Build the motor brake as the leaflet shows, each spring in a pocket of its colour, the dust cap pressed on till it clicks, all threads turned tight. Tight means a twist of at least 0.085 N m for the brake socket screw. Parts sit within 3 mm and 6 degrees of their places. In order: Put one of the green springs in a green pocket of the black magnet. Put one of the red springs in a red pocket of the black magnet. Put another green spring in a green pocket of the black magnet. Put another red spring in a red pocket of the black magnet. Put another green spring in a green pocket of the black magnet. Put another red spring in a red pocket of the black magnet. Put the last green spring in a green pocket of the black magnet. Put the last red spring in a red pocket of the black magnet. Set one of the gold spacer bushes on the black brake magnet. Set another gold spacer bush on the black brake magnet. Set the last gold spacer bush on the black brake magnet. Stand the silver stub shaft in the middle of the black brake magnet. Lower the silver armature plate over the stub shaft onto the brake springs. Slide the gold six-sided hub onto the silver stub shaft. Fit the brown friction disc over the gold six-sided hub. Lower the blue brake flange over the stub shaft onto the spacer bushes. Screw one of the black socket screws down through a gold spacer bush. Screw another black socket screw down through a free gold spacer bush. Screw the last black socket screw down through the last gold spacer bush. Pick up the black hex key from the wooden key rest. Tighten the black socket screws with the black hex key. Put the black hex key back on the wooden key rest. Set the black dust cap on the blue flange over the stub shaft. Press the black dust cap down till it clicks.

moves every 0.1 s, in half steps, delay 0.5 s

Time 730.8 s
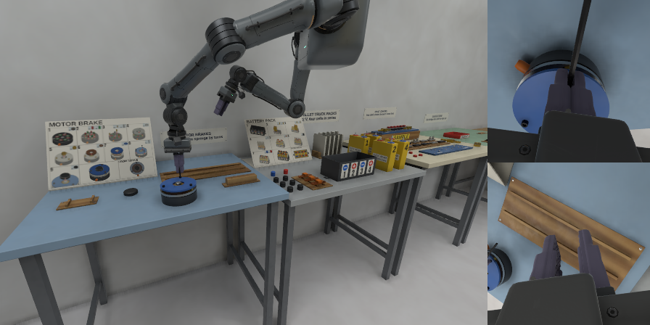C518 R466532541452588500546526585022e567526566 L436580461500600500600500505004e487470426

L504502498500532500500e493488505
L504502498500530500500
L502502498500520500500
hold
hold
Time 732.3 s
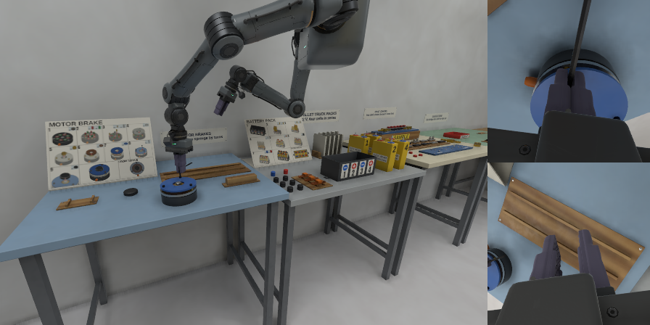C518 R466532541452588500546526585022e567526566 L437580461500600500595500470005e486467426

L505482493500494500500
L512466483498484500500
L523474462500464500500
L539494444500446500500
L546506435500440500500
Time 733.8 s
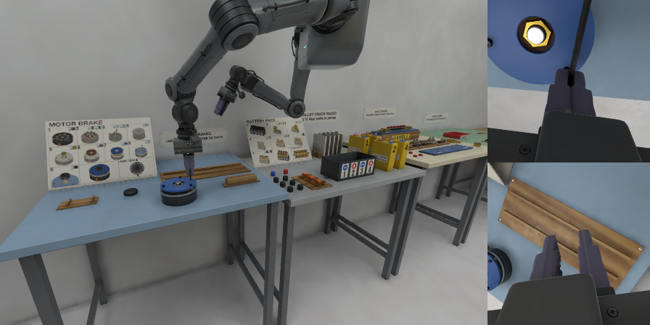C518 R466532541452588500546526585022e567526566 L451576442500600500594500534005e494465400

L498510502
L500512502
L500512500502500500500
L500510500
L500510500
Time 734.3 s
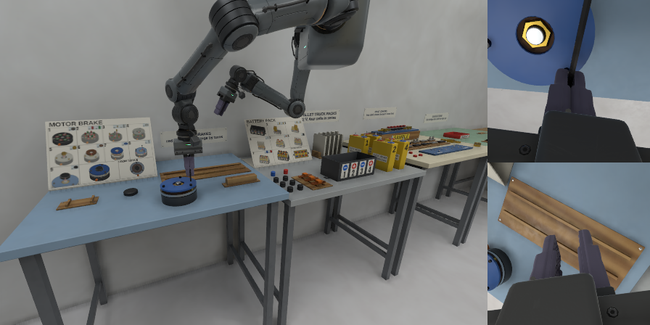C518 R466532541452588500546526585022e567526566 L451577442500600500594500533005e494466400

L500510502
L500508502
L500500502
hold
hold
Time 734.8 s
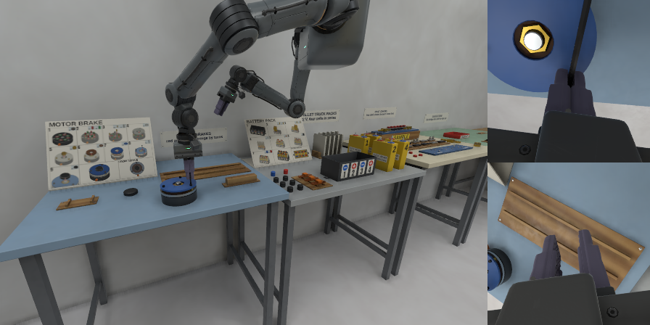C518 R466532541452588500546526585022e567526566 L451580442500600500594499534005e494467401

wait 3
L500502502500512500500
L502504502500526500500
L502504502500530500500
L502506502502530500500
L502504502502532500500
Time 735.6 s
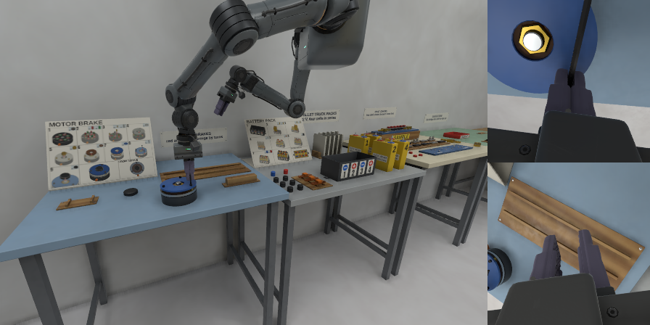C518 R466532541452588500546526585022e567526566 L451580442500600500594500533004e494468401

L502506502502530500500
L502506502500522502500
L502506502500516502500
L502504502502512500500
L500504502502512500500
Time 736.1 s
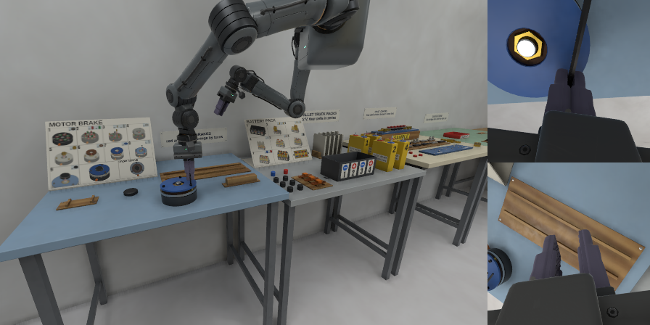C518 R466532541452588500546526585022e567526566 L451580442501600500599499510005e494466402

L500504502500512500500
L500504502500512500500
L502504502500520500500
L502504502502528502500
L502504502502524502500
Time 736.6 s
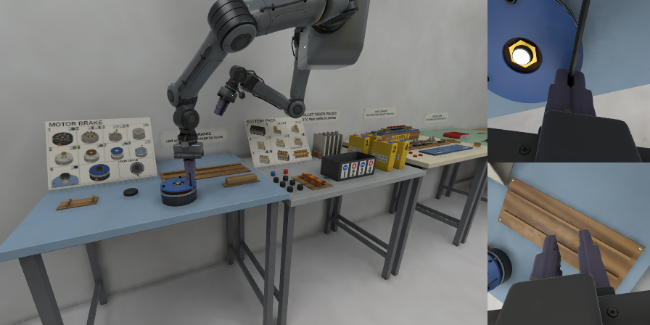C518 R466532541452588500546526585022e567526566 L452580442501600500600499494005e493465402

L502504502500516500500
L500504502500512500500
L500504502500512500500
L500504502502512500500
L500504502502512502500
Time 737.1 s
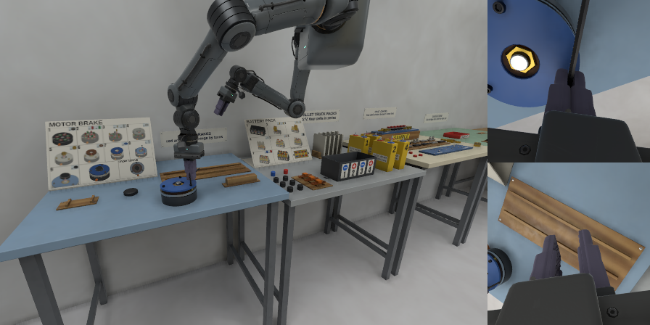C518 R466532541452588500546526585022e567526566 L452580442501600500597499477005e493464402

hold
L500500502500496498500
hold
hold
hold
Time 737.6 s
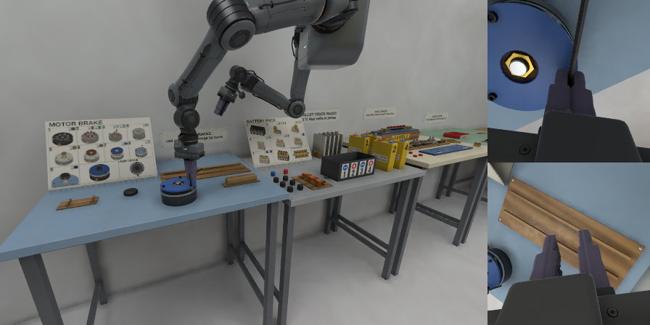C518 R466532541452588500546526585022e567526566 L452580442501600500595499468005e493464402

hold
L500500502500494502500
L498500502500488502500
L498500502502486502500
L498500500502486502500
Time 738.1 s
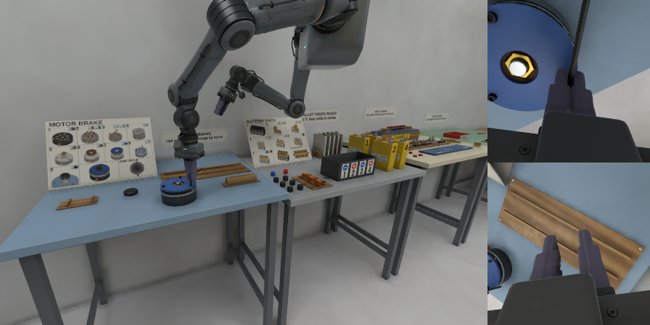C518 R466532541452588500546526585022e567526566 L452580442502600500595498469005e493464403

L500494500
L500490500500498500500
L500492500
hold
L500500500
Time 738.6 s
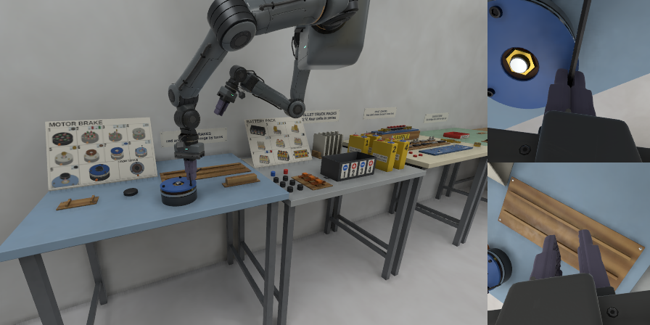C518 R466532541452588500546526585022e567526566 L452580442500600500598500479005e493465402

hold
L498498500
L496484500
L486470498500498500500
L457476493500494500500
L427492489500492500500
L416502492500490500500
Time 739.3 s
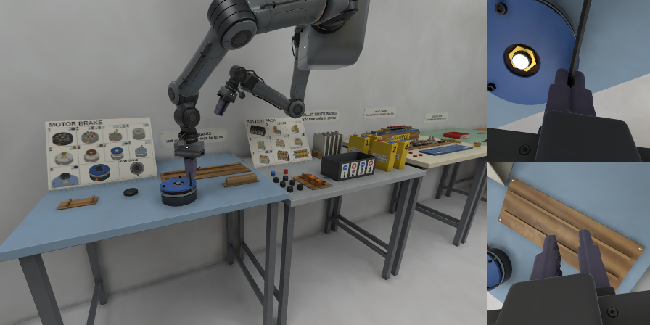C518 R466532541452588500546526585022e567526566 L452579442500600500598500480004e493464401

L420508492500490500500
L438508493500492500500
L457506493
L476502495
hold
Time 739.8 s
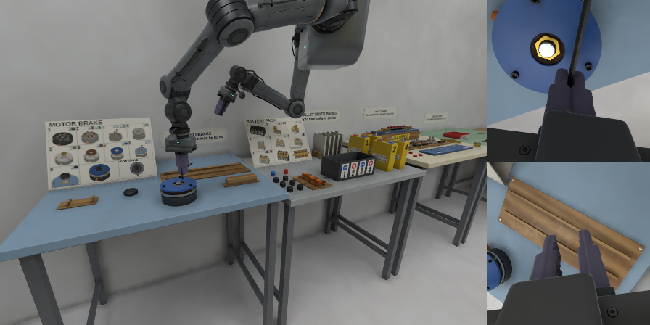C518 R466532541452588500546526585022e567526566 L440574441500600500599500484004e490463408

hold
L500500498500498500500
hold
hold
L502506500498502500500
